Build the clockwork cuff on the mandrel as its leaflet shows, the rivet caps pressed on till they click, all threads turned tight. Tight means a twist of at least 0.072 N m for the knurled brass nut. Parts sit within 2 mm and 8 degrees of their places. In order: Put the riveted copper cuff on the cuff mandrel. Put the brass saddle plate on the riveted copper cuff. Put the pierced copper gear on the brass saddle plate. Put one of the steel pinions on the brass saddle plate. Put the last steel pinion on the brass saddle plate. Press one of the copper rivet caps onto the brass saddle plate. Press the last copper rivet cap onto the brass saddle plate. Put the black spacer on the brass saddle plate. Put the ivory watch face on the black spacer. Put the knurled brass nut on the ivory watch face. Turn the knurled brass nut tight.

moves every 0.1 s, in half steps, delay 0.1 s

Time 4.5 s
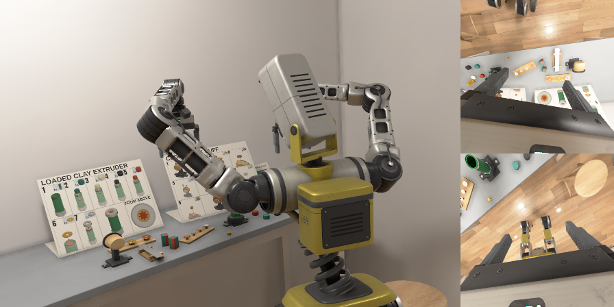C511 R545586658500600500596500528110e613543638 L446576629500600500404500472110e442540560

hold
R500496500 L500496500
R500482500e500482500 L500482500e500482500
R500466500e500464500 L500466500e500464500
R500454500e500456500 L500454500e500456500
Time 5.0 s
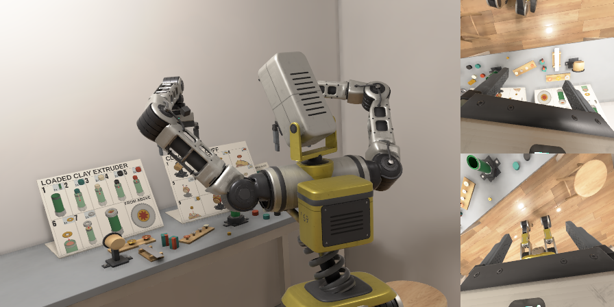C511 R545584658500600500596500528110e613541638 L446574629500600500404500472110e442539560

R500448500e498456499 L500448500e503456502
R500450500e498458499 L500450500e503456502
R500460500e500460500 L500460500e500460500
R500462500e500460500 L500462500e500460500
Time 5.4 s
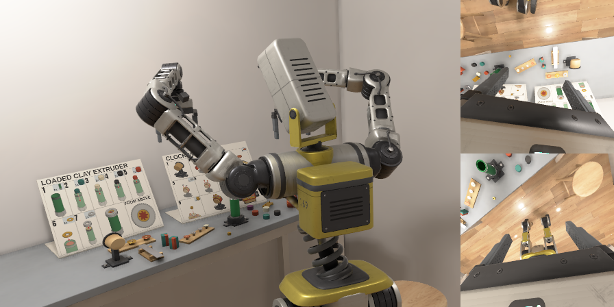C511 R545573658500600500596500528110e613532638 L446563629500600500404500472110e442529560

R500462500e500460500 L500462500e500460500
R500464500e500460500 L500464500e498460499
R500474500e503464502 L500474500e495464496
R500488500 L500488500
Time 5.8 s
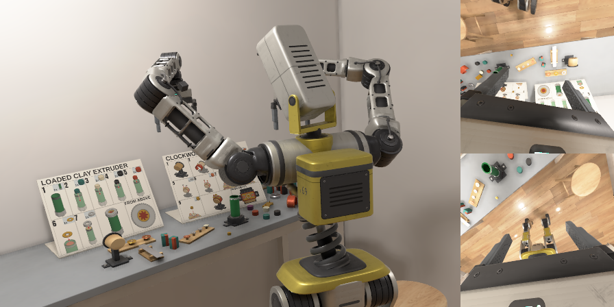C511 R545564658500600500596500528110e613523638 L446554629500600500404500472110e442520560

hold
hold
hold
hold
R513492500500506500500
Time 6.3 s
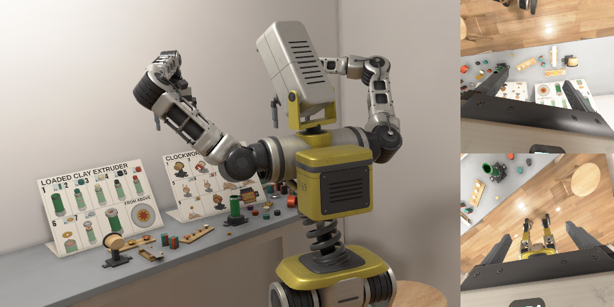C511 R545563658500600500596500528110e613520638 L446553629500600500404500472110e442518560

R529486502500512500500
R552488504500516500500
R574496506500520500500
R591500506500526500500e577510478
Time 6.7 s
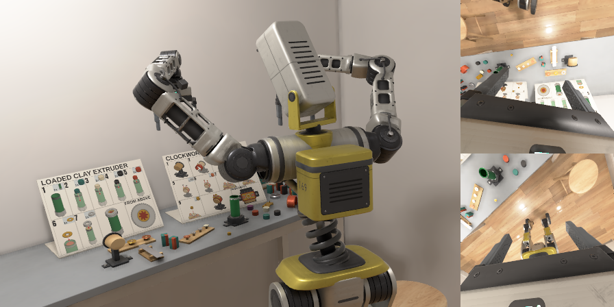C511 R551561658500600500598500520110e618521637 L446553629500600500404500472110e442517560

R600500508500528500500e582514472
R602500508500530500500e580524471
R604502506498530499500e577532471
R602510508498532499500e573538470
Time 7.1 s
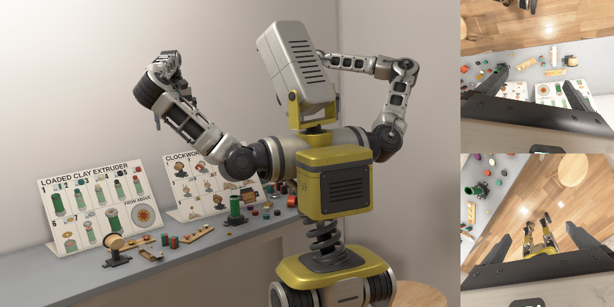C511 R572562660500600500600500499110e636525631 L446553629500600500404500472110e442517560

R600522508500532500500e570544471
R594540506501534498500e566552473
R584556506500534497500e559558475
R566574505498532499500e553562477
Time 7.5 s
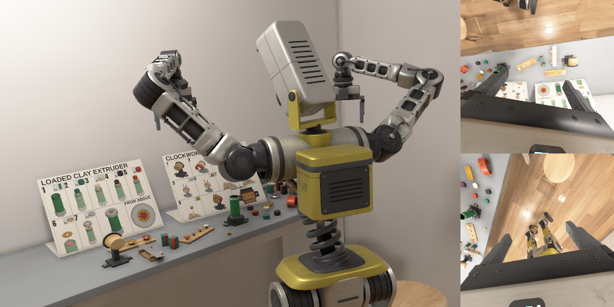C511 R594567661499600500597501475110e652535625 L446553629500600500404500472110e442517560

R548588504500532500500e542560482
R530596503501528498500
R516600502501524498500
R507602500500522500500
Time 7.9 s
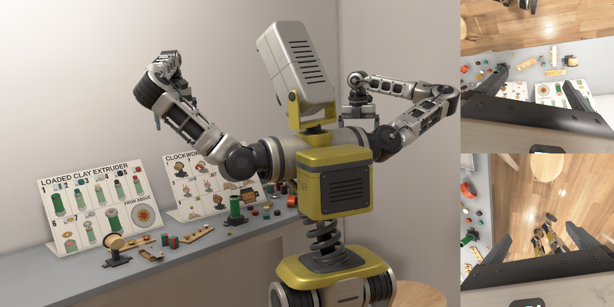C511 R605585662500600500588500453110e662548621 L446553629500600500404500472110e442517560

R503602500500520500500
R500592500500518500500e509542502
R500580500500516500500
R500562500500512500500
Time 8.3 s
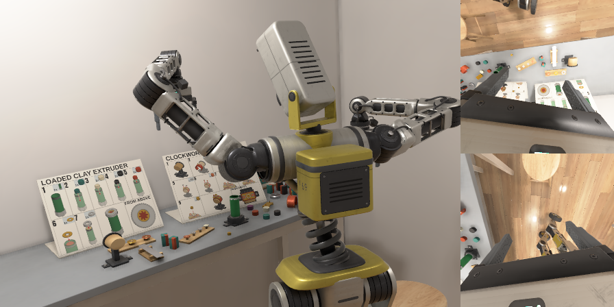C511 R606607662500600500580500439110e665558620 L446553629500600500404500472110e442517560

R500542500502508501500
R500522500
hold
hold
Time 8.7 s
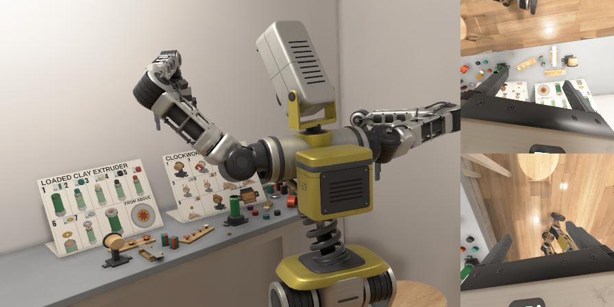C511 R606617662500600500575500434110e665561620 L446553629500600500404500472110e442517560

hold
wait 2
L497500498
L489502492
L479504484500500503500
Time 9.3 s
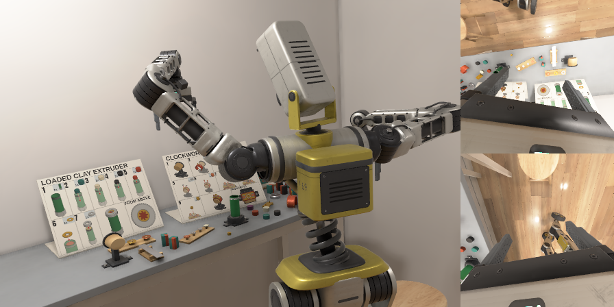C511 R606617662500600500575500434110e665561620 L446553629500600500404500472110e442517560

L470506477502502504500e495502474
L461508468502504504500e497502465
L453512459499504504500e492510458
L448518453499504504500e488516453
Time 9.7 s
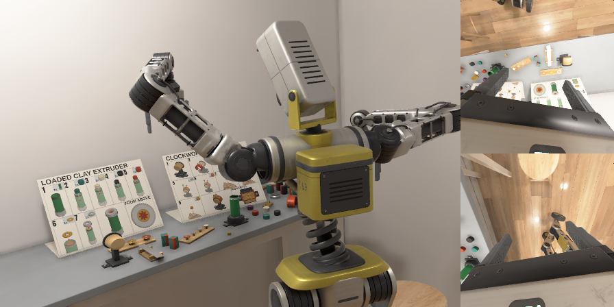C511 R606617662500600500575500434110e665561620 L440555624498600501404498474110e440518554

L446524446500506503500e487520447
L445532440499510502500e485526443
L449542438497512500500e484532445
L455552440496516499500e483540447
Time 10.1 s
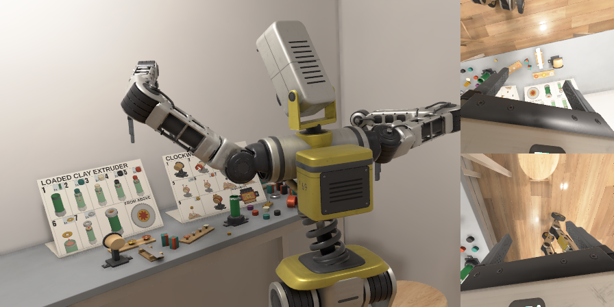C511 R606617662500600500575500434110e665561620 L428560613496600501402496479110e437523543

L461562442497520498500e482548448
L470570447496524495500e482554451
L483576457496530495500e482558458
L495580466498536493500e480562467
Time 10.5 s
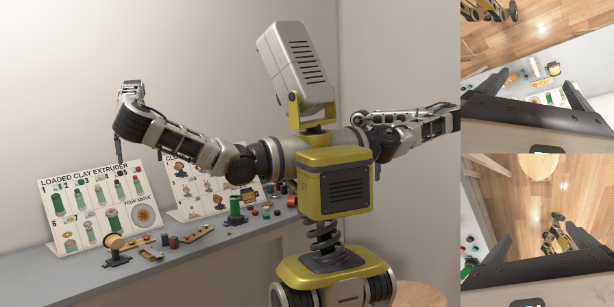C511 R606617662500600500575500434110e665561620 L419576599499600500400499496110e433534531

L505584476499540492500e481564475
L516584489499544492500e481564485
L527580501498548493500e480564497
L536572509499552494500e480562507
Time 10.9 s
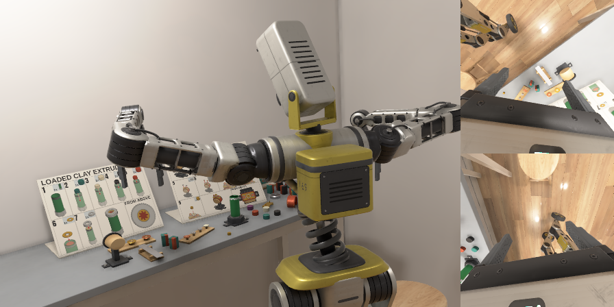C511 R606617662500600500575500434110e665561620 L421594595504600499404505528110e428548525

L542566517501554496500e480560513
L546558522502556497500e481556521
L549550525503556500500e483546525
L548542526504554501500e485538526
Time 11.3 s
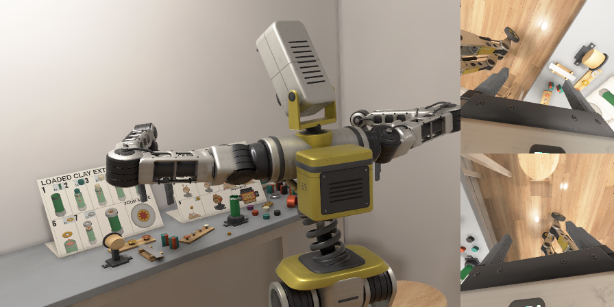C511 R606617662500600500575500434110e665561620 L430608599506600497424507565110e424561528

L548532526504550501500e489530532
L545526524503546502500
L539520522505542504500
L534516518505538504500
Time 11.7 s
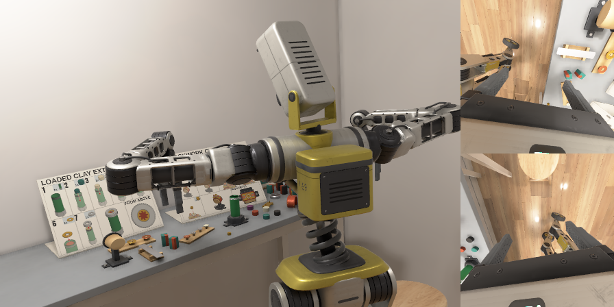C511 R606617662500600500575500434110e665561620 L439614604504600498450504587110e421568535

L529512515502532504500
L524508511502526504500e494508521
Re498496499 L517506508500518503500e497498513
L509504504502512501500
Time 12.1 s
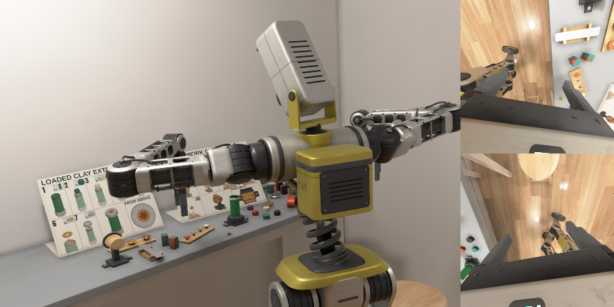C511 R606617662500600500575500434110e665561620 L447617607500600500475500597110e420571540

hold
hold
hold
B500500496
B500500485
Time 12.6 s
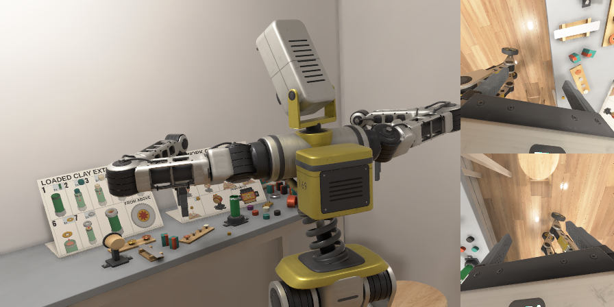C511 R606617662500600500575500434110e665561620 L447618608500600500479500598110e420571541

B500500470
L502500501 B500500456
L503500502 B500500444
R501500498 B500500436
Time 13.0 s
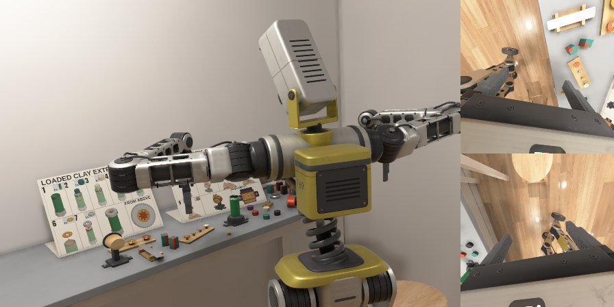C511 R615617657500600500570500428110e670561610 L452618616500600500487500599110e419571552

B500500431
B500500429
B500500430
B500500435
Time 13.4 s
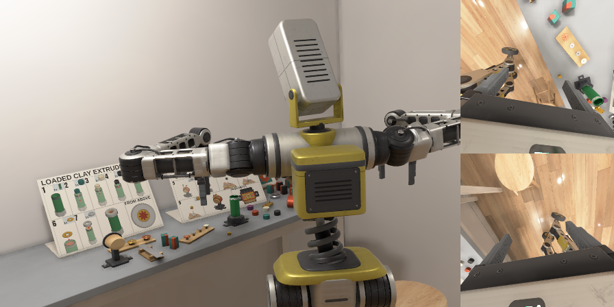C511 R634617641500600501553500415110e679561584 L466618635500600500508500600110e421571580

B500500443
R500500500 B500500454
B500500467
B500500482
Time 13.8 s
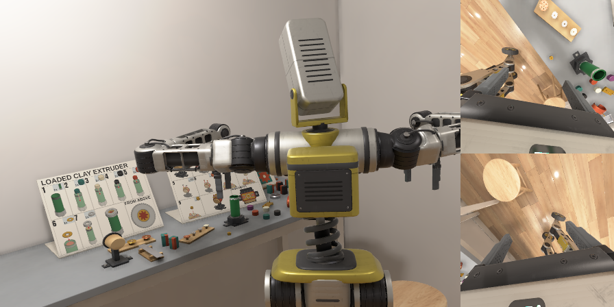C511 R646617627500600501539501408110e681561561 L480618648500600500524500597110e427571602

R500500502 L498500500 B502500495
B509500501
B520500501
R499502504 B532500500
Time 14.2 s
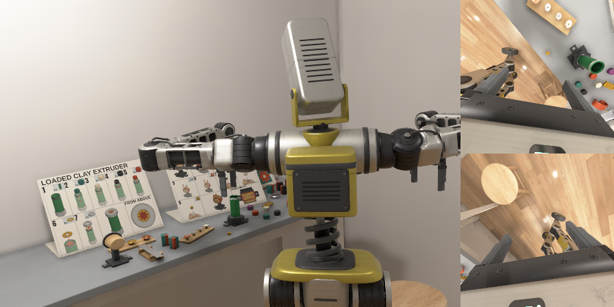C511 R650617623500600501535501406110e682561559 L484617652500600500528500596110e429571607

B542500499
B551500499
B557500500
L500500502 B561500500
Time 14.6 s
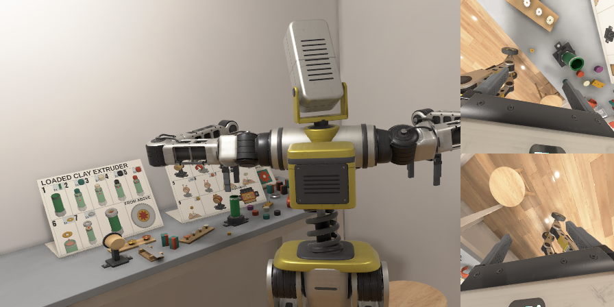C511 R653617638500600501535501406110e686561576 L488617666500600500528500596110e433571624

B564500500
B565500499
B564500499
B560500500
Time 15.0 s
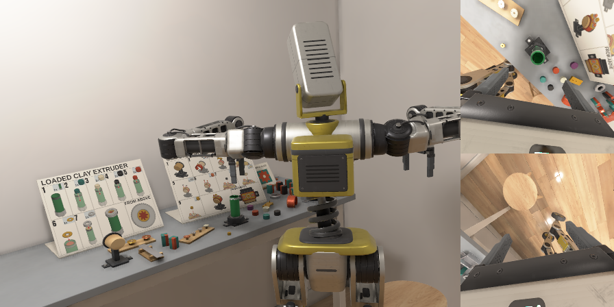C511 R660617668500600500535500406110e692561603 L494617697500600500528500596110e439571652

B554500500
B547500500
B539500500
B529500500
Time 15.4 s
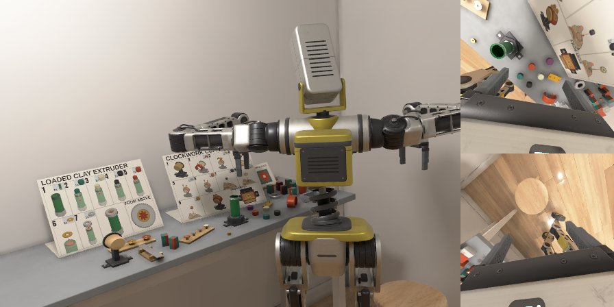C511 R664617690500600500535500406110e697561627 L499618719500600500528500596110e444571676

B518500500
R501498496500500500500
B501500506
B499500516
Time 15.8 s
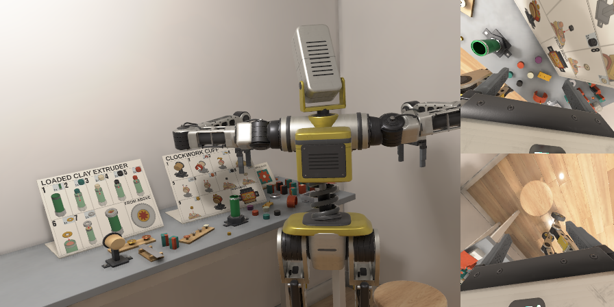C511 R667618701500600500535500406110e699561636 L502618730500600500528500596110e446571684

B500500529
R497500504 L498502500 B500500540
B501500550
B501500558
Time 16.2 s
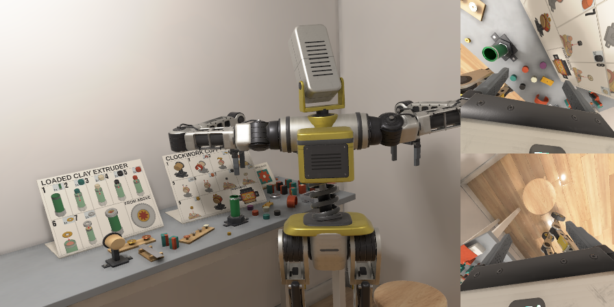C511 R661617708500600500542500409110e698561646 L494617723500600500521500598110e442571674

B500500565
B500500571
R498500499 L499498497 B500500575
B500500576
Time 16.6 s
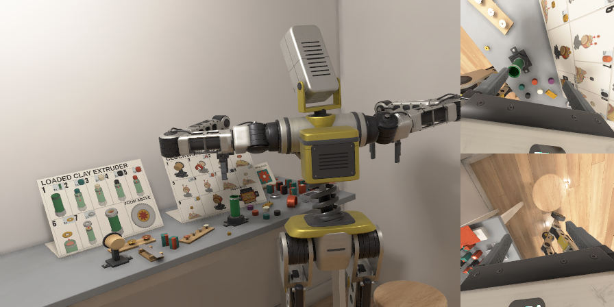C511 R648617723500600500557500418110e694560672 L480618710500600500504500600110e437571648

B500500576
L500500500 B500500574
B500500570
B500500564
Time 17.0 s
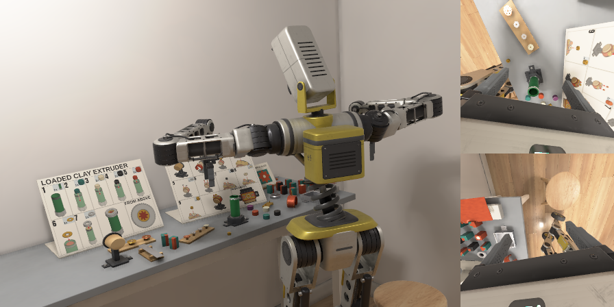C511 R625617739500600500574500433110e682560700 L465617687500600500481500598110e438571618

B500500557
B500500549
B500500539
R503500500 L501500501 B500500527
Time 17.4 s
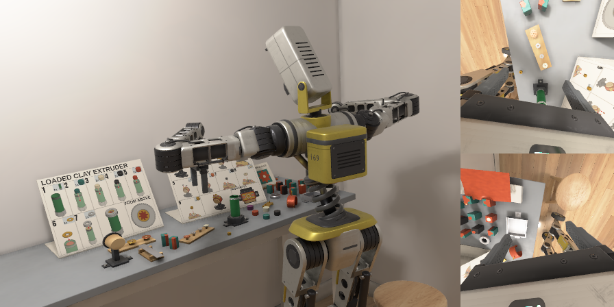C511 R602617748500600500586500450110e668560719 L457617665500600500461500592110e443571595

B500500515
R503500500 L500500503
L500500503
hold
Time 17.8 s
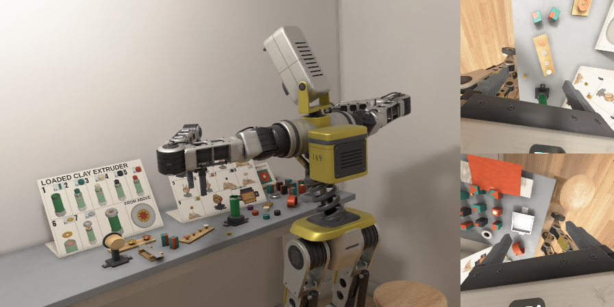C511 R596617750500600500589500454110e664561724 L455617659500600500456500590110e445571588

hold
E500501
E503514
E508540
E513565
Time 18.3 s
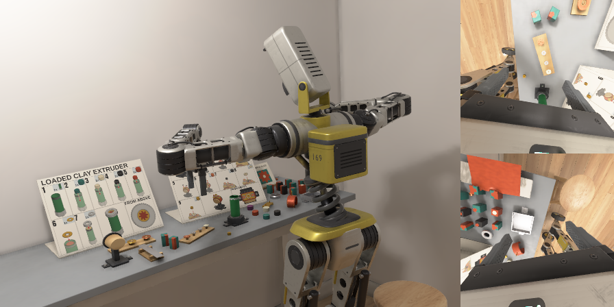C511 R597617750500600500589500454110e664561724 L455617660500600500456500590110e445571589

E514575
E512562
hold
hold
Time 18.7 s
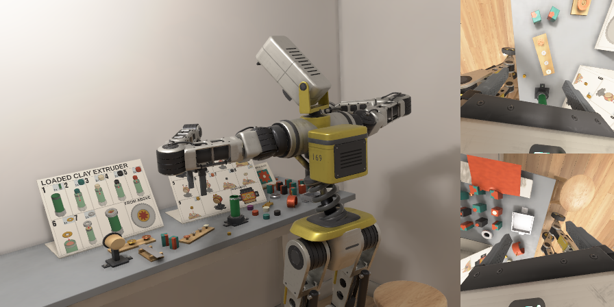C511 R597617750500600500589500454110e664561724 L455617660500600500456500590110e445571589

hold
hold
hold
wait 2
R500498500 L518502512500504500472
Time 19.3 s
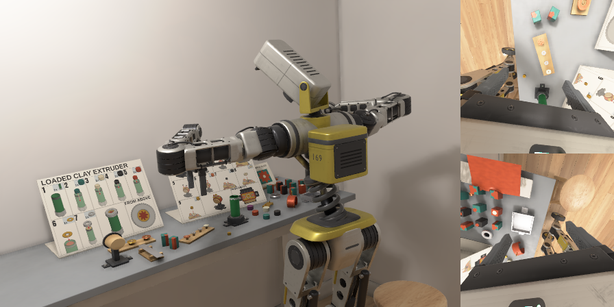C511 R597617750500600500589500454110e664561724 L455617660500600500456500590110e445571589

R500494500 L534502525500508500500
R500496500 L541502530500508500500
L537502528500508500500
L533502526500508500500
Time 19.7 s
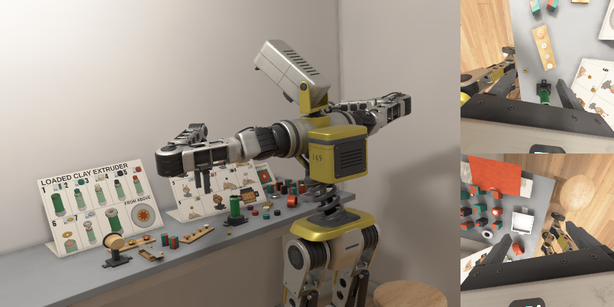C511 R597617750500600500589500454110e664561724 L460618663500600500459500591082e443574595

L532504529500508500500
L544504538500510500500
L558504548500514500500
L565504547500514500500
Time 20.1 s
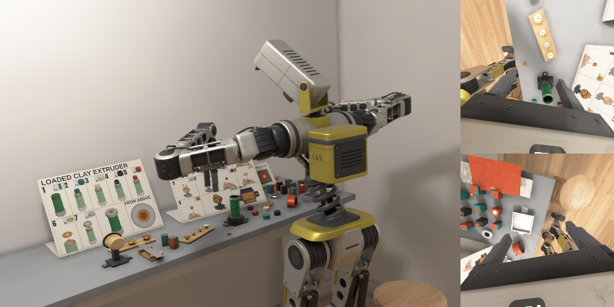C511 R597617750500600500589500454110e664561724 L469618671500600500466500594082e440579606

L563504541500512500500
L551504531500510500500e501504560
L539502521500510500500e500486546
L540502526502510499500e504488548
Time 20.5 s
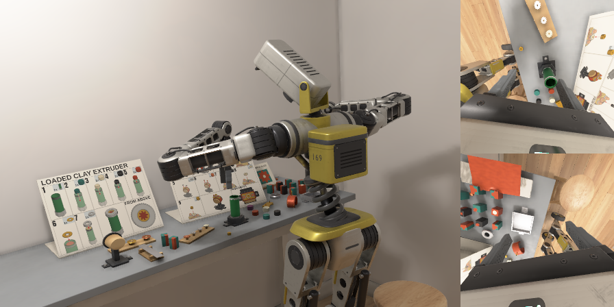C511 R597617750500600500589500454110e664561724 L482619679500600500475500597082e440583624

L548504534500510497500e508490560
L561504545500512500500e514490580
L574504553500516500500e526484597
L581504560500518500500e538486603
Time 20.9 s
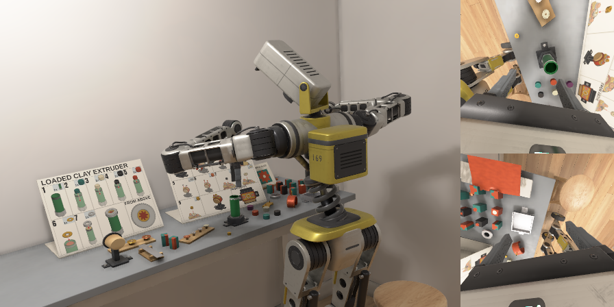C511 R597617750500600500589500454110e664561724 L493620687500600500484500599082e442581638

L584506561500520500500e549498602
L586508560502520499500e556504595
L584506561502518499500
L585504563502518499500
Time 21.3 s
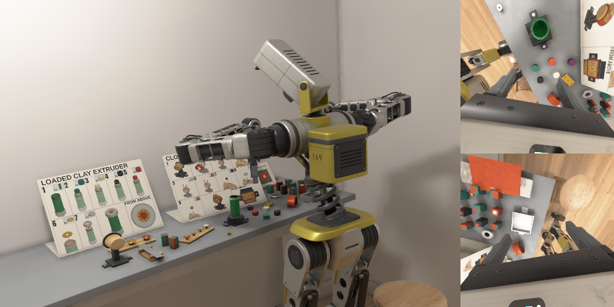C511 R597617750500600500589500454110e664561724 L509621698500600499496501600082e453579661

L585504563500520500500
L584506561500520500500
L584508561502518499500
L581510560502518499500
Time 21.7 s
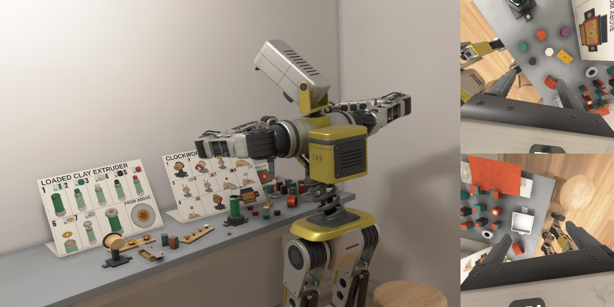C511 R597617750500600500589500454110e664561724 L531623714500600499513501599082e470579678

L576514557502520499500
L560526544502518499500
L541540530502514499500
L519552516502510499500
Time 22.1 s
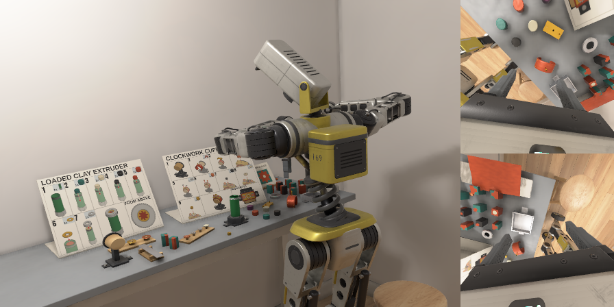C511 R597617750500600500589500454110e664561724 L547626725500600499526501596082e487580687

L506556505502508499500
L500544500502506499500
L498528501500504500500
L500514500
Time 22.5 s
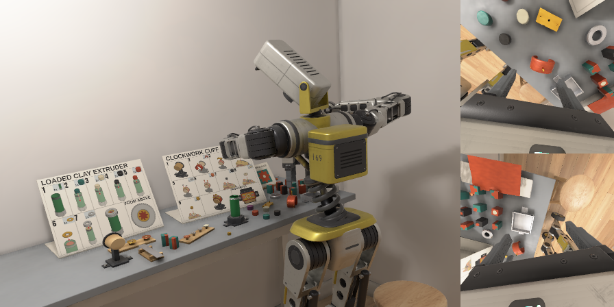C511 R597617750500600500589500454110e664561724 L550637727500600500533500594082e490585687

L500504500
hold
hold
L499514513
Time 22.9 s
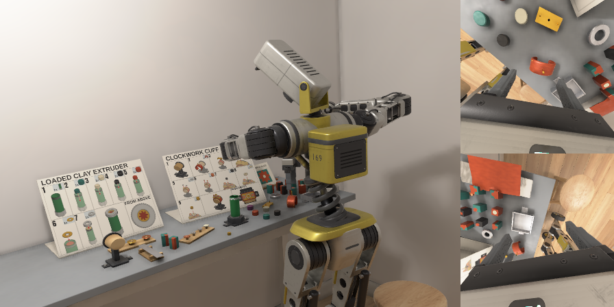C511 R597617750500600500589500454110e664561724 L550639727500600500533500594082e490586687

L500530524
L501546519e513512501
L500556507
L500560500
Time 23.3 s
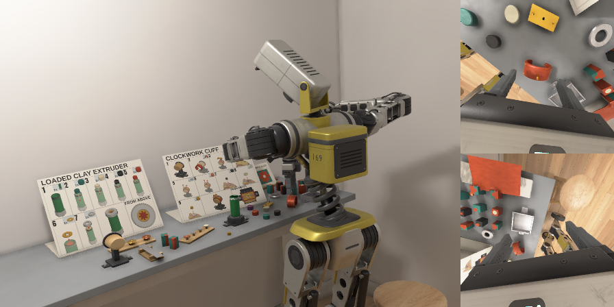C511 R597617750500600500589500454110e664561724 L550645731500600500533501594082e492587687

L500558500
L500552500
L500542500
L500522500
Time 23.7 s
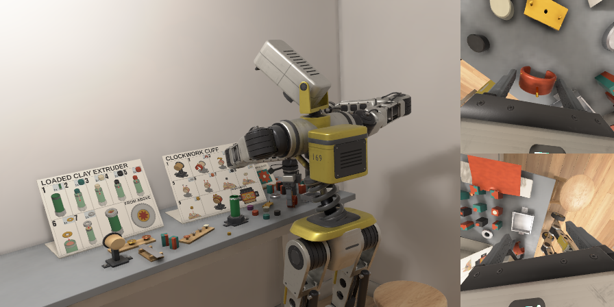C511 R597617750500600500589500454110e664561724 L550659731500600500533500594082e494593686

L500506500
L500500500
L500500500502500499496
hold
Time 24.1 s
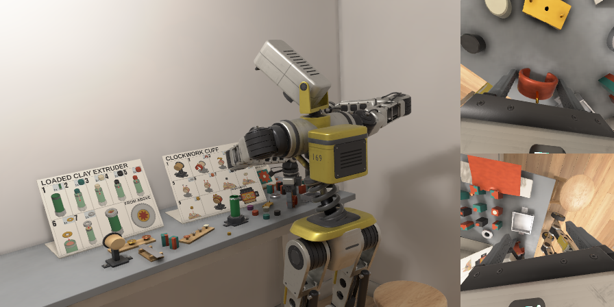C511 R597617750500600500589500454110e664561724 L550660731500600500533500594079e494595686

L500500500500500500496
hold
L500500500500500500496
hold
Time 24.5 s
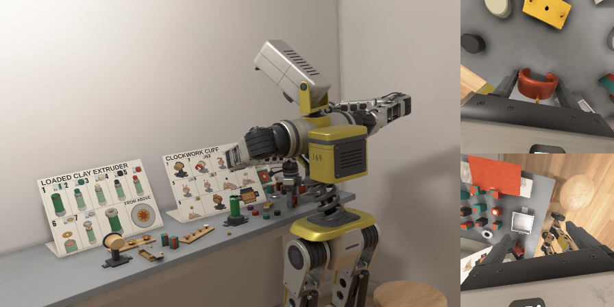C511 R597617750500600500589500454110e664561724 L550660731500600500534500594070e494595686

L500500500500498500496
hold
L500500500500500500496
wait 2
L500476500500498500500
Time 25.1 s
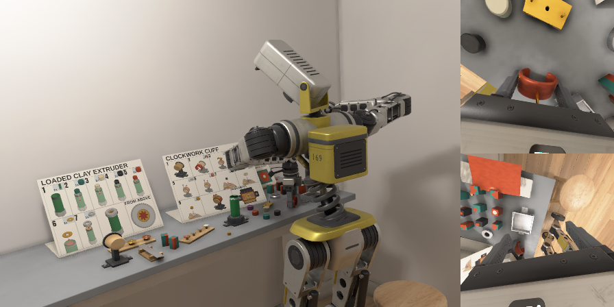C511 R597617750500600500589500454110e664561724 L550660731500600500533500594068e494595686

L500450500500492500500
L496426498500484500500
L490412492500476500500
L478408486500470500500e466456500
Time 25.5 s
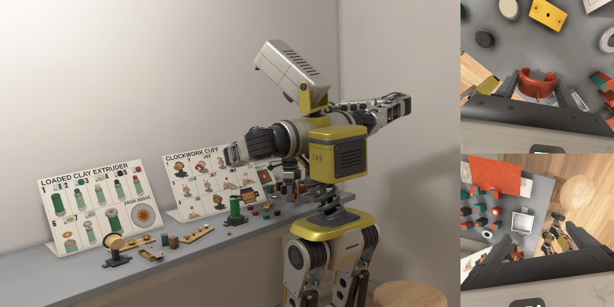C511 R597617750500600500589500454110e664561724 L549651730500600501527499596069e492591686

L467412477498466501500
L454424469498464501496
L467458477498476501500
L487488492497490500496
